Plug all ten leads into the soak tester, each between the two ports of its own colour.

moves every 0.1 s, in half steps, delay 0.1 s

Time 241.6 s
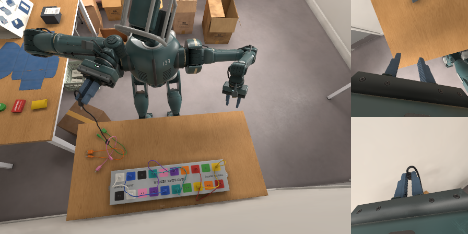C565 R431617310463510408407500537011e378621373 L583699355516593466415530543041e610683429

hold
hold
hold
hold
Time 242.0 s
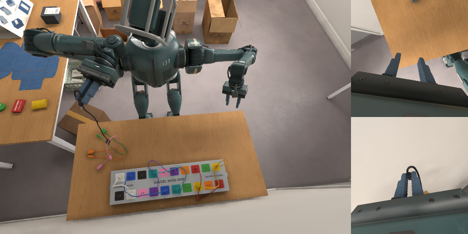C565 R431617310463510408407500537011e378621373 L583699355516593466415530543041e610683429

hold
hold
hold
hold
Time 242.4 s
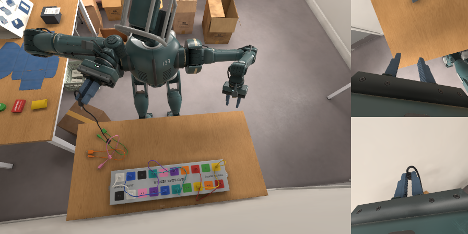C565 R431617310463510408407500537011e378621373 L583699355516593466415530543041e610683429

hold
hold
hold
hold
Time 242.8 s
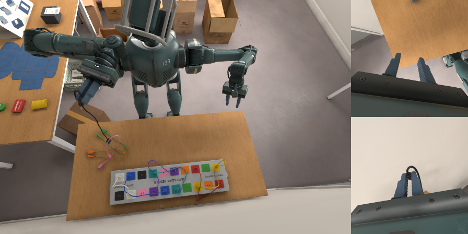C565 R431617310463510408407500537011e378621373 L583699355516593466415530543041e610683429

hold
hold
hold
hold
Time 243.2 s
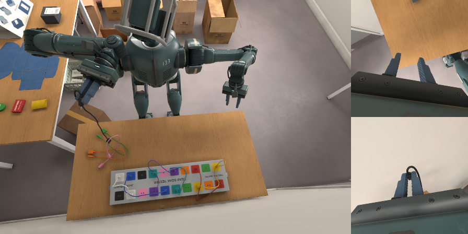C565 R431617310463510408407500537011e378621373 L583699355516593466415530543041e610683429

hold
hold
hold
hold
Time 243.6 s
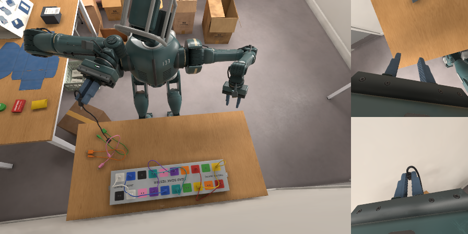C565 R431617310463510408407500537011e378621373 L583699355516593466415530543041e610683429

hold
hold
hold
hold
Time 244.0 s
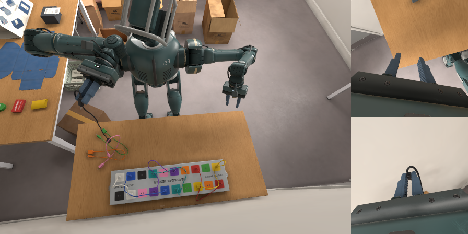C565 R431617310463510408407500537011e378621373 L583699355516593466415530543041e610683429

hold
hold
hold
hold
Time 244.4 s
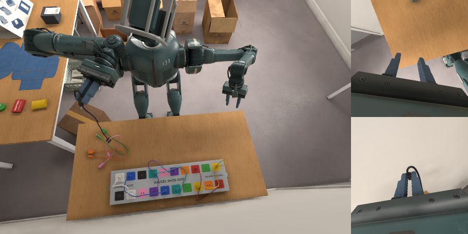C565 R431617310463510408407500537011e378621373 L583699355516593466415530543041e610683429

hold
hold
hold
hold
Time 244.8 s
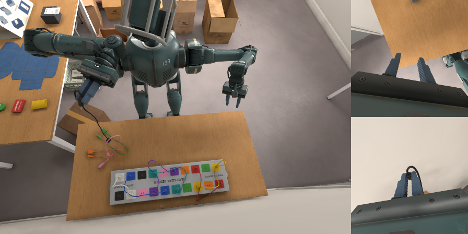C565 R431617310463510408407500537011e378621373 L583699355516593466415530543041e610683429

hold
hold
hold
hold
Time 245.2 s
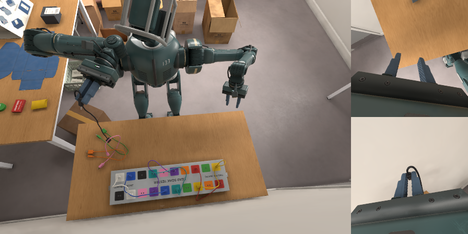C565 R431617310463510408407500537011e378621373 L583699355516593466415530543041e610683429

hold
hold
hold
hold
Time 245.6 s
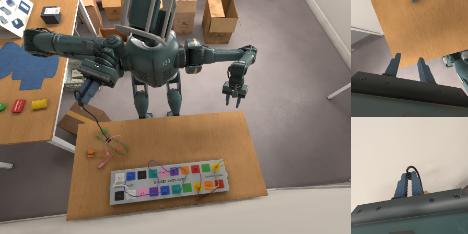C565 R431617310463510408407500537011e378621373 L583699355516593466415530543041e610683429

R498500500
R485498499
R469496497
R438494495
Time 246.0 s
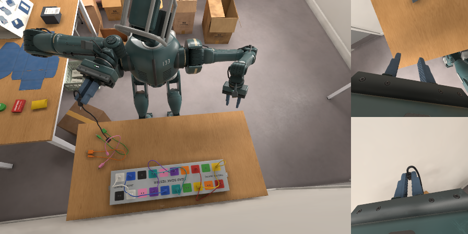C565 R430617310463510408407500537011e377622374 L583700355516593466415530543041e610683429

R414492492e435544528
R412490490 L498500500
R425490494
R450494494
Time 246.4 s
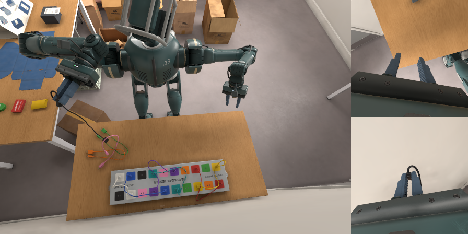C565 R416616309463511408407500537011e365630378 L583699355516593466415530543041e610683429

R469496497
R485498499
hold
hold
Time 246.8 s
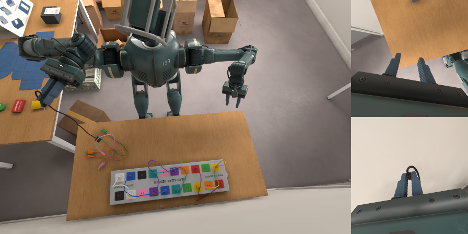C565 R406615308463511408407500537011e360635380 L583700355516593466415530543041e610683429

hold
hold
hold
R502500500
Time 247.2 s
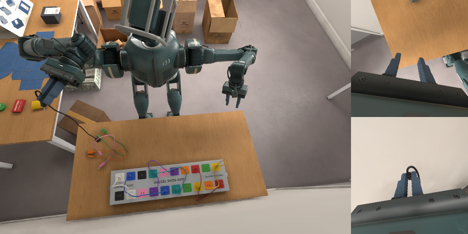C565 R406615308463510408407500537011e360635380 L583700355516593466415530543041e610683429

hold
hold
hold
hold
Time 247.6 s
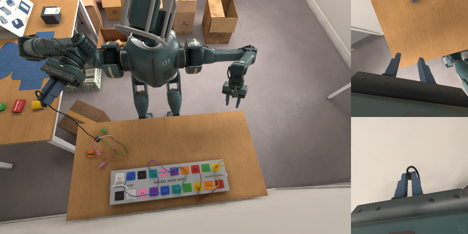C565 R407615308463510408407500537011e360635380 L583700355516593466415530543041e610683429

hold
hold
hold
hold
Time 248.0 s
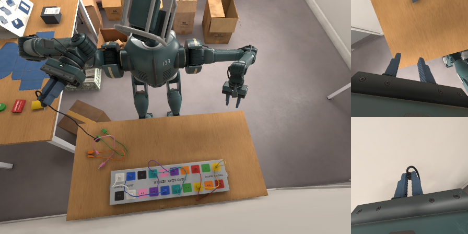C565 R407615308463510408407500537011e360635380 L583700355516593466415530543041e610683429

hold
hold
hold
hold
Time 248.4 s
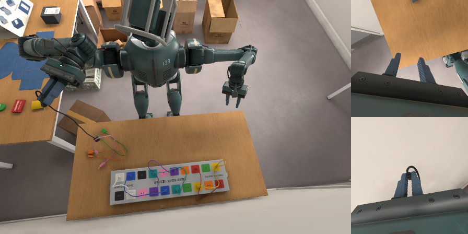C565 R407615308463510408407500537011e360635380 L583700355516593466415530543041e610683429

hold
hold
hold
hold
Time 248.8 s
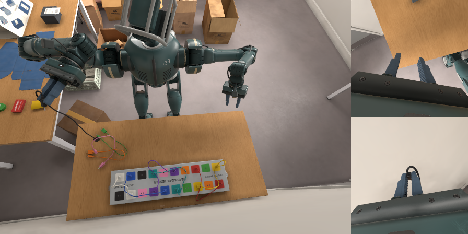C565 R407615308463510408407500537011e360635380 L583700355516593466415530543041e610683429

hold
hold
hold
hold
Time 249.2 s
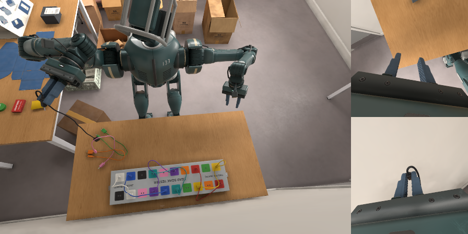C565 R407615308463510408407500537011e360635380 L583700355516593466415530543041e610683429

hold
hold
hold
hold
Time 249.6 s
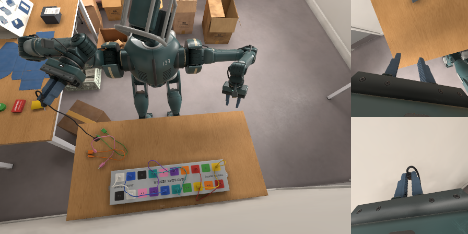C565 R407615308463510408407500537011e360635380 L583700355516593466415530543041e610683429

hold
hold
hold
hold
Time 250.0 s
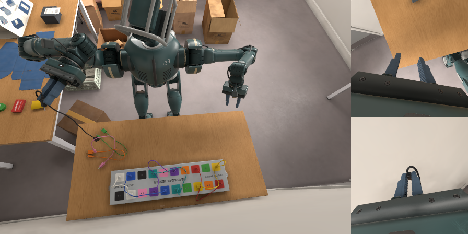C565 R407615308463510408407500537011e360635380 L583700355516593466415530543041e610683429

hold
R496510499
R492524500
R482546500
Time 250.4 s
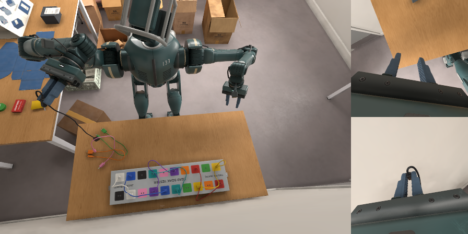C565 R407615308463510408407500537011e360636380 L583700355516593466415530543041e610683429

R473564500
R469574499
R467568499
R469532500
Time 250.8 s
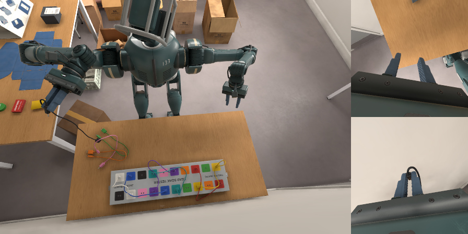C565 R401628308463510408407500537011e354645381 L583700355516593466415530543041e610683429

R477492499
R489476498
R498478500
R500488500
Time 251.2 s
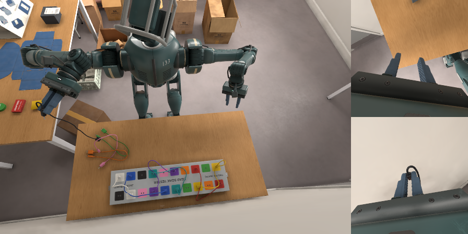C565 R396630307463511408407500537011e351650383 L583700355516593466415530543041e610683429

hold
R500500500
hold
hold
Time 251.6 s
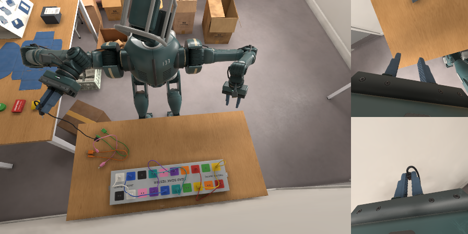C565 R396629307463511408407500537011e351650383 L583700355516593466415530543041e610683429

hold
hold
hold
hold
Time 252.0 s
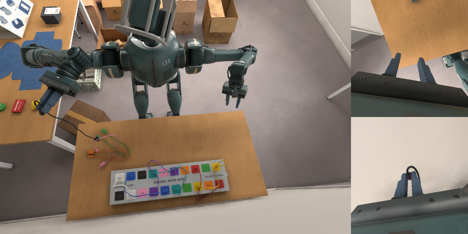C565 R396629307463511408407500537011e351650383 L583700355516593466415530543041e610683429

hold
hold
hold
R494534501
R488570503
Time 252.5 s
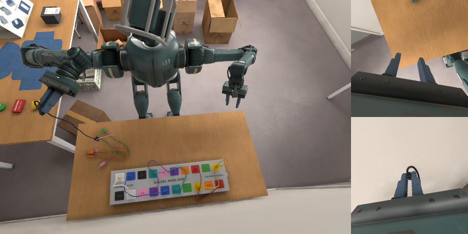C565 R396629307463511408407500537011e351650383 L583700355516593466415530543041e610683429

R482592504
R480592504
R477564507
R475522507
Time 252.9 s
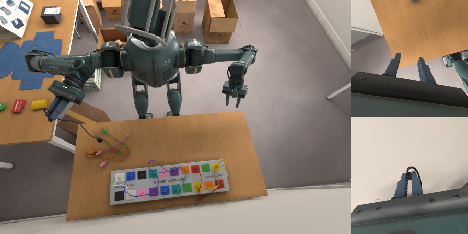C565 R393646308463510408407500537011e347662386 L583700355516593466415530543041e610683429

R481470506
R491428504
R497404503
R500398502
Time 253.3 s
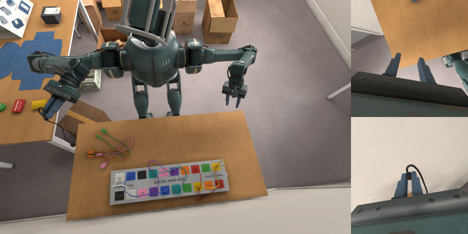C565 R389642310463511408407500537011e345664388 L583699355516593466415530543041e610683429

R500398502
R500408502
R500444502
R500482500
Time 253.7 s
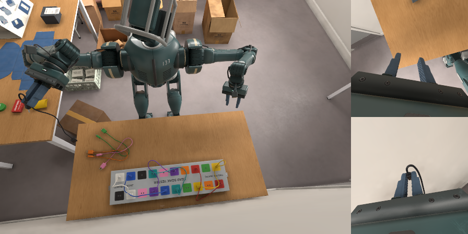C565 R389620310463511408407500537011e350653384 L583700355516593466415530543041e610683429

hold
hold
hold
hold
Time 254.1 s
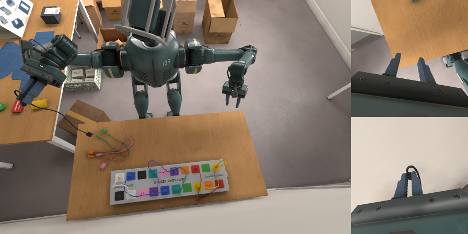C565 R389618310463510408407500537011e350652384 L583700355516593466415530543041e610683429

R500500500
hold
hold
hold
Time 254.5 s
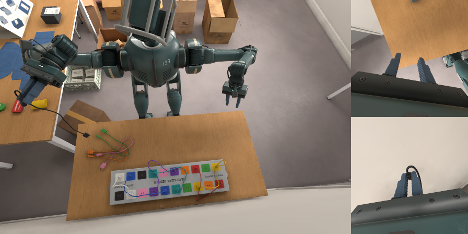C565 R389618310463510408407500537011e350652384 L583700355516593466415530543041e610683429

hold
hold
hold
hold
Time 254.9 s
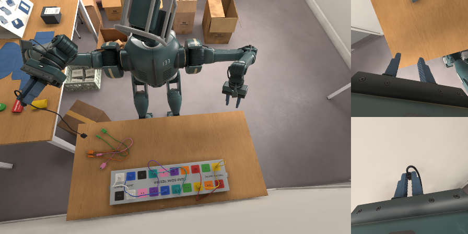C565 R389618310463510408407500537011e350652384 L583700355516593466415530543041e610683429

hold
hold
hold
hold
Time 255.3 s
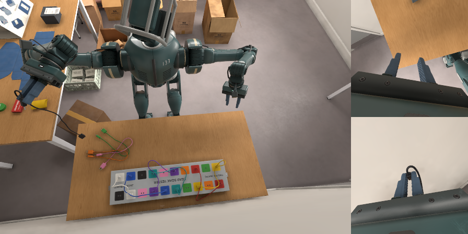C565 R389618310463510408407500537011e350652384 L583700355516593466415530543041e610683429

hold
hold
hold
hold
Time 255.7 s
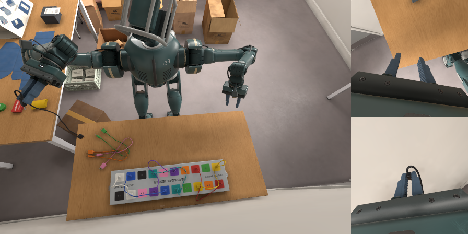C565 R389618310463510408407500537011e350652384 L583700355516593466415530543041e610683429

hold
hold
hold
hold
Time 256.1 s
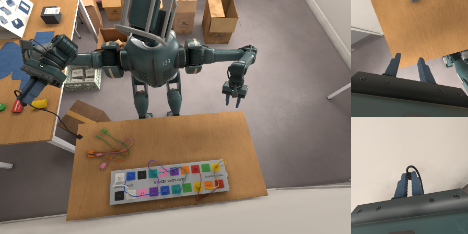C565 R389618310463510408407500537011e350652384 L583700355516593466415530543041e610683429

hold
hold
hold
hold
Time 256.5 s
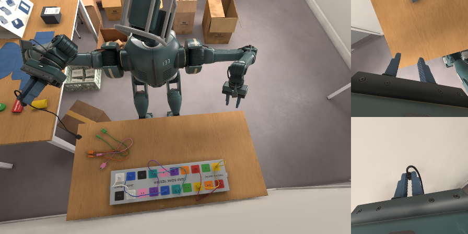C565 R389618310463510408407500537011e350652384 L583700355516593466415530543041e610683429

hold
hold
hold
hold
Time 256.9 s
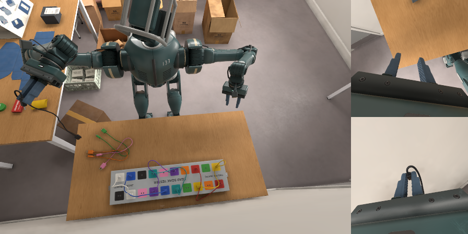C565 R389618310463510408407500537011e350652384 L583700355516593466415530543041e610683429

hold
hold
hold
hold
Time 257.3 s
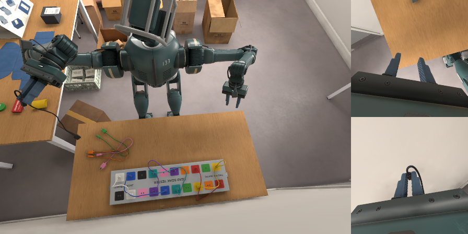C565 R389618310463510408407500537011e350652384 L583700355516593466415530543041e610683429

hold
hold
hold
hold
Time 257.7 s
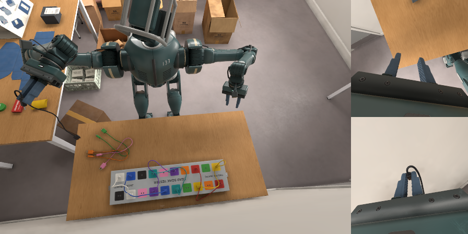C565 R389618310463510408407500537011e350652384 L583700355516593466415530543041e610683429

hold
R515502501504498501500
R531504503508496500500
R561506509513494501500
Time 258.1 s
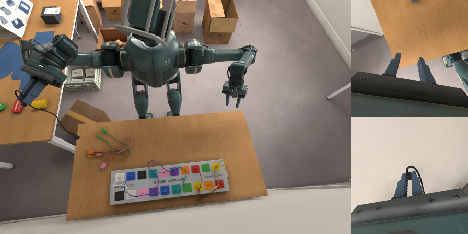C565 R390618310464511408407500537011e350651384 L583699355516593466415530543041e610683429

R586510512517490502500e537442480
R603512513517488502500e546434478
R605512514516488501500e552436475
R603514515516488501500e555440472
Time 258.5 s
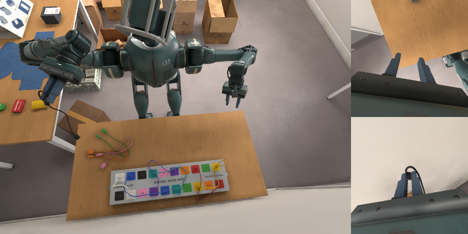C565 R407620312469521407405495530011e358640379 L583700355516593466415530543041e610683429

R603518515517486502500e558446473
R603524515515486503500e560454473
R601530513515486501500e560460473
R599538511515486501500e558466473
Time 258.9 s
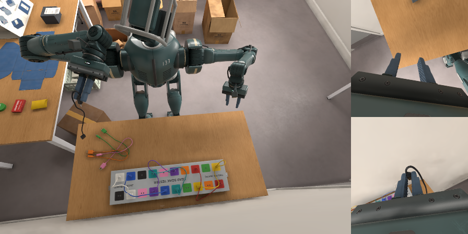C565 R427623315477531408403491522011e370628373 L583700355516593466415530543041e610683429

R595544512515484501500
R590554511513484501500
R586562510513484501500
R580568509512482499500
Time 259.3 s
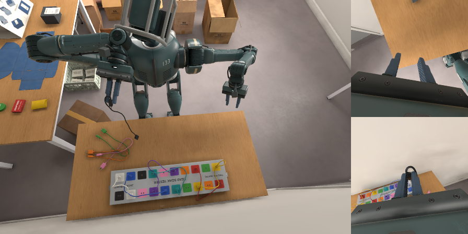C565 R450634318487541410401488509011e383622367 L583700355516593466415530543041e610683429

R573572509512482499500
R567580506510484500500e540504469
R562586505510482500500e538508469
R557588506510482500500
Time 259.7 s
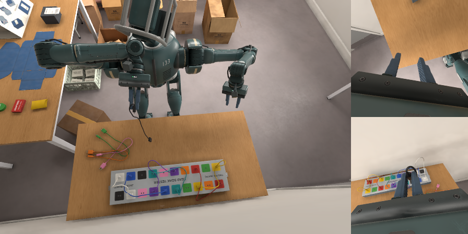C565 R467650320498549413401487495011e393622359 L583700355516593466415530543041e610683429

R552590505510482500500
R552592505508482500500
R552592503508480500500
R547594500508480498500e531534463
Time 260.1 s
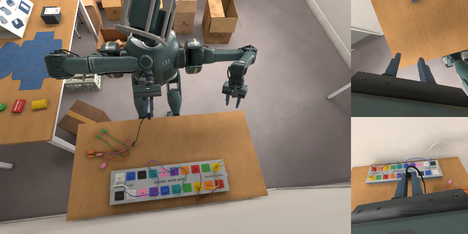C565 R479670322509555417402488481011e402626351 L583700355516593466415530543041e610683429

R542594495508480498500e527538464
R534596488506480499500e518548461
R524598480506480499500e506556462
R509598467505480497500e485562466
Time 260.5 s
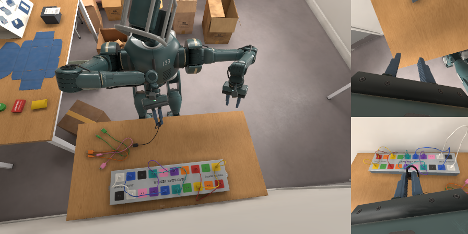C565 R487688321520559422406490468011e408635343 L583699355516593466415530543041e610683429

R493592457503482497500e461568472
R474584446503480497500e437566485
R460572437503480497500e420556501
R446560432502480498500e413550515
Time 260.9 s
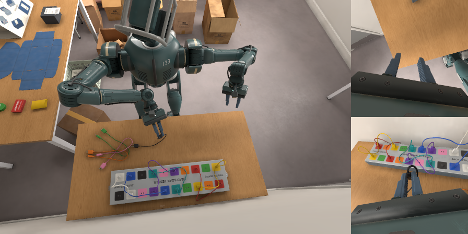C565 R487711312534562429412493453011e400649337 L583700355516593466415530543041e610683429

R440552429501482496500e409546524
R435548428501480496500e415544531
R435546428501480496500e419552534
R438548430501480496500e431564531
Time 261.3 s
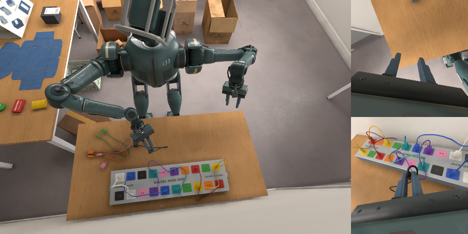C565 R475724297546561436420497440011e381659341 L583700355516593466415530543041e610683429

R441550433499482496500e448562525
R456554446499486496500e476552511
R474556463499490496500e489546504
R489544478500494498500e500538498
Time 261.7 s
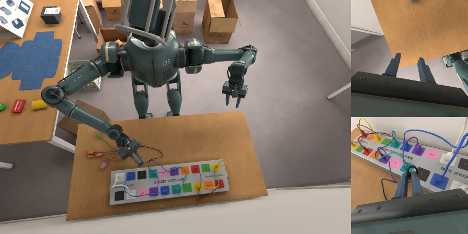C565 R463735283556560443429500430011e371672346 L583699355516593466415530543041e610683429

R498528490e505524495
R502512498
hold
hold
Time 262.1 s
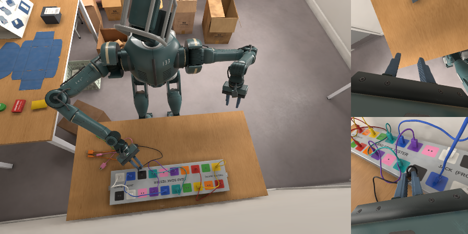C565 R461742280558559444431500428011e371677346 L583699355516593466415530543041e610683429

hold
R502496483498500498500
R505496468498498498500
R507496464500498498500
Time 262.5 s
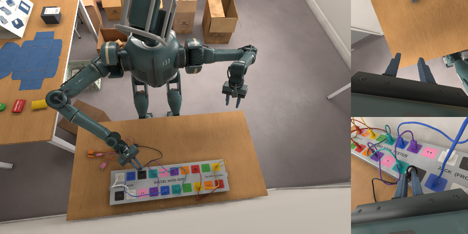C565 R462741278559558444431500428011e371678345 L583700355516593466415530543041e610683429

R505496468
R504502479
R502506489
R501510496
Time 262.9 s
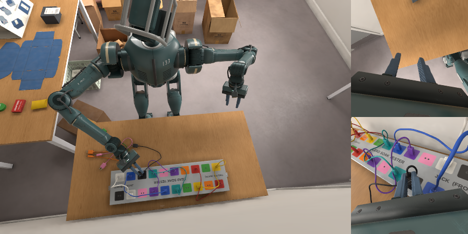C565 R463741272559558444431500427011e376675342 L583700355516593466415530543041e610683429

R500510498
R500512500
R500512500
R500516500
